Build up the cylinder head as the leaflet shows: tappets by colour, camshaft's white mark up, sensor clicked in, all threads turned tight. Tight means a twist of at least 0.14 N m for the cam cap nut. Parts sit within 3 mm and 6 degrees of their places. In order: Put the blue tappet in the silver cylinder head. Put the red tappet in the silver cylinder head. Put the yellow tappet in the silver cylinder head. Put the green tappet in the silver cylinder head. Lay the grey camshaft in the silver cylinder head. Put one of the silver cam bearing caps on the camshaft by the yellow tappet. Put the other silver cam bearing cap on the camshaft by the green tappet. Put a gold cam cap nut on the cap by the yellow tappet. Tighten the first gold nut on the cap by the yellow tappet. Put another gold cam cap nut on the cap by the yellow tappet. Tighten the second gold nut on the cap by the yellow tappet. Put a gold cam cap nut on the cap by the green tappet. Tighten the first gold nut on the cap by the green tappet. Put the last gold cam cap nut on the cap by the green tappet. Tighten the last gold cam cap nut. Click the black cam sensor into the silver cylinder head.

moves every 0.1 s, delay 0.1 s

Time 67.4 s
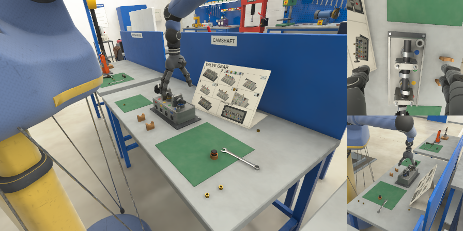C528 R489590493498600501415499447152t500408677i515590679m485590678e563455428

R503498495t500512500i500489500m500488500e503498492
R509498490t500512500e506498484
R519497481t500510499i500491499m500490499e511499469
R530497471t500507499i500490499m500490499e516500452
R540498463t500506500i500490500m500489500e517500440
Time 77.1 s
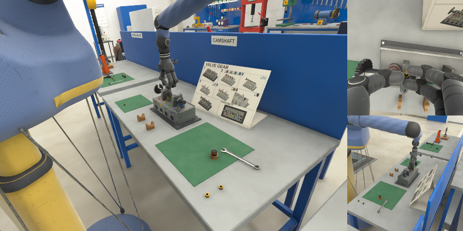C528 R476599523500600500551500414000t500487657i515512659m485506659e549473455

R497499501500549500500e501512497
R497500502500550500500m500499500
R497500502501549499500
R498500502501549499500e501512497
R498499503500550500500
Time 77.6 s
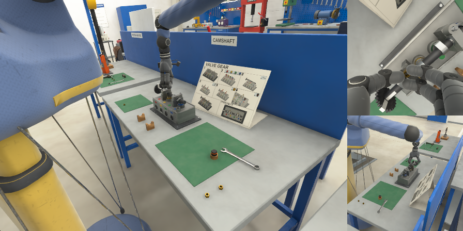C528 R476599524500600500464500407000t500487658i515512659m485505659e549479453

R498499503500550500500
R499500503501549500500
R499500503501549500500e501511496
R500499503501550500500
R500499503500550500500
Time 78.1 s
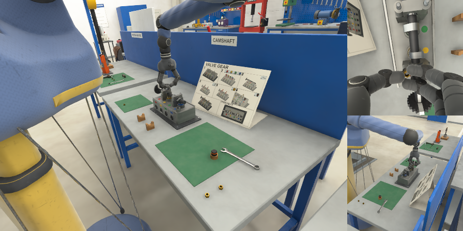C528 R477599524500600500404500472000t500488657i515512659m485505659e550485451

R500499503500550500500e501509496
R501499503501550500500
R501499503501550500500e501504497
R502499503500548500500e501492501
R502499502500547500500e500492502
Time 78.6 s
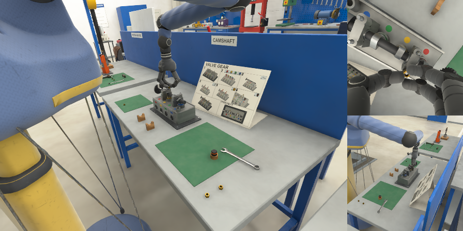C528 R478599523500600500419500558000t500487658i515512659m485505659e550489449

R502499502501546500500
R502499501501545500500
R502499500500546500500e501503497
R502499500500547500500t500502500i500499500m500502501e501497499
R502499499500549499500t500499500i500502500m500507501
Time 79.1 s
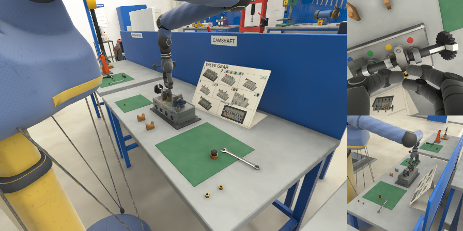C528 R478599523499600500489500599000t500486658i515511659m485505659e551489449

R501500499500541500500t500497500i500505500m500510501
R502500499500522500500t500496500m500509501
Ri500504501
R498498499i500502501
hold
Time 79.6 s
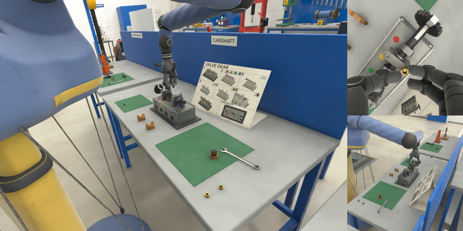C528 R479600522500600500535500594011t500482658i515516660m485515660e551490447

R498498501500491500500
R500499503500473500500e500493502
R501499504500458500500
R500499504500452500500
R498499502500452500500
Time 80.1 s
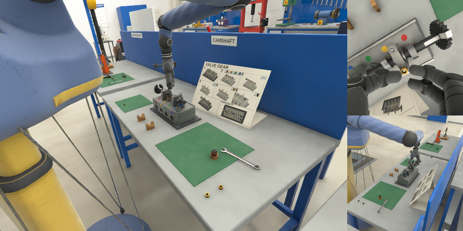C528 R479600524500600500484500599011t500482658i515516660m485516660e551487449

R497499502500451499500e498489506
R496498502500450499500
R496498502500450500500
R496499501500451500500e499492503
R497499501500451500500e498488505
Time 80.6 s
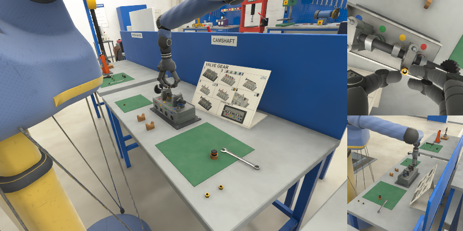C528 R478600525500600500417500556011t500482658i515516660m485516660e550483452

R495498501500450500500
R495498499499451500500
R495498499500450500500i500499500
R496499499500451500500e498490504
R496499498500451500500e498489504
